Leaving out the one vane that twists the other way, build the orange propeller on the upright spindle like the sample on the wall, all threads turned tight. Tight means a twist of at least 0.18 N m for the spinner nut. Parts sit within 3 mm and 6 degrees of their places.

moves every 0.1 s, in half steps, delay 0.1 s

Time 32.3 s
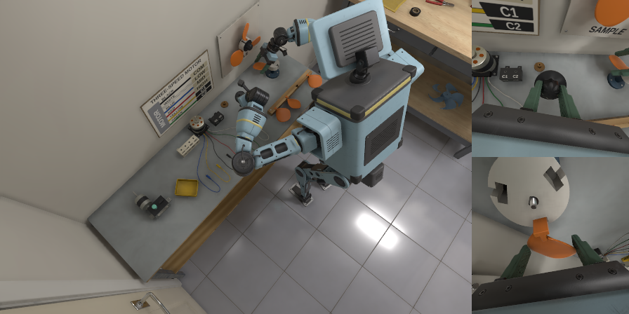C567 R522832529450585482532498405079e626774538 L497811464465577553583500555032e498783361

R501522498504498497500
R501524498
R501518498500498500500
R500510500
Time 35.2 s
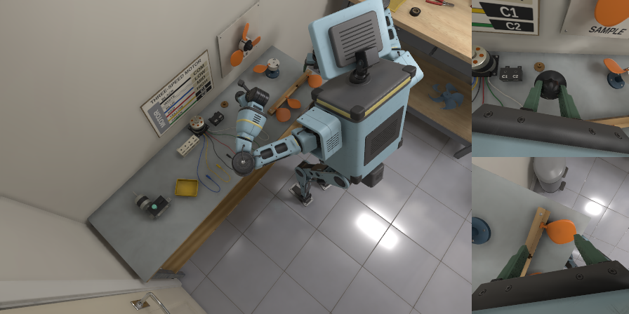C567 R599830516500599515600501495087e660752549 L497811464465577554583500555032e498783361

R523554498515472501500e486516502
R510532498
R503512499503496499500
hold
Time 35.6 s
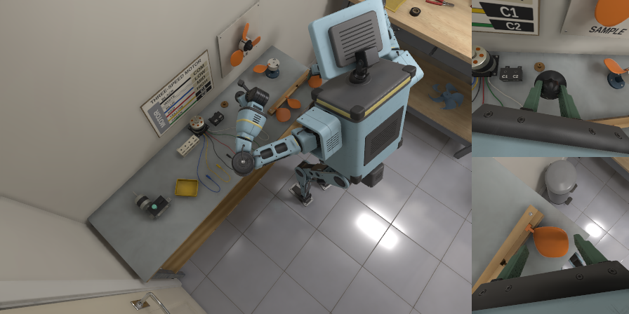C567 R604841516496597525599500515087e658756549 L497811464465577553583500555032e498783361

hold
R499508497
R497520496497500501500
R496534498
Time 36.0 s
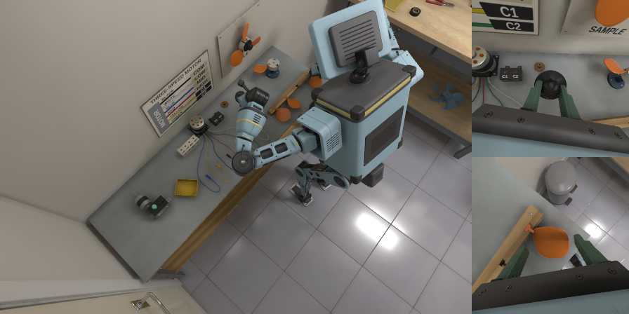C567 R604842516496597526599500516087e657756549 L497811464465577553583500555032e498783361

R500542500500500500500
R500538500
R500528500
R500514500
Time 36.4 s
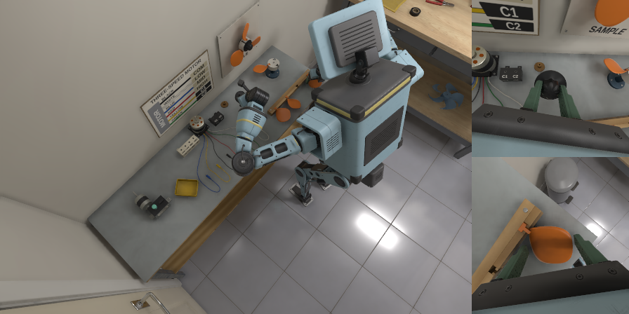C567 R604850515496597525599500516087e655762550 L497811464465577553583500555032e498783361

hold
hold
R500500500500500500494
hold
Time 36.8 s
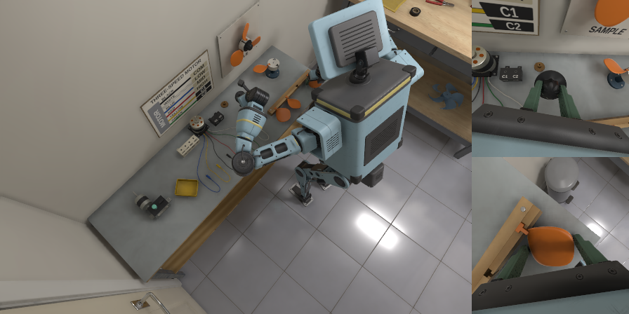C567 R604852515496597525599500516087e655764550 L497811464465577553583500555032e498783361

R500500500500500500494
hold
R498500499500500500494
Re496494498
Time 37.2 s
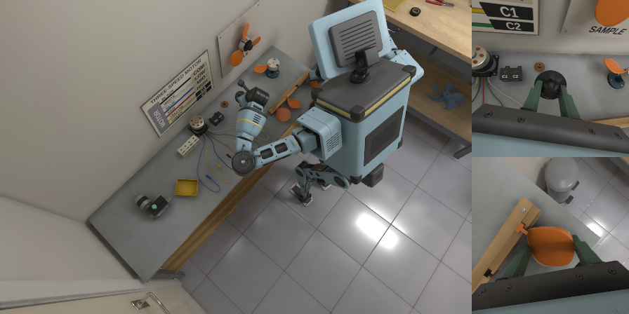C567 R604852515496597525599500516076e655764550 L497811464465577553583500555032e498783361

R500500500500500500494
R500496500497500496500
R500492500494500493500
R500482500495500496500
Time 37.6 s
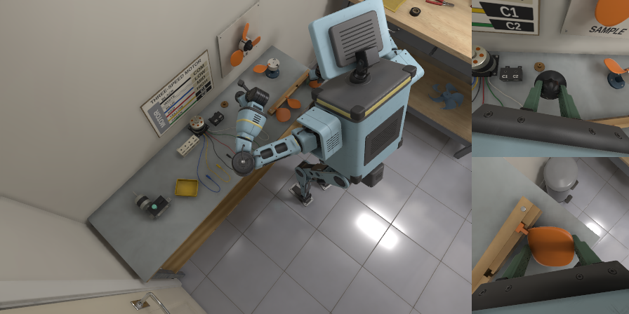C567 R604852515498597524599498516076e654763550 L497811464465577553583500555032e498783361

R500472500
R499458502500498500500
R495444502500490500500e516458494
R481428511500468500500
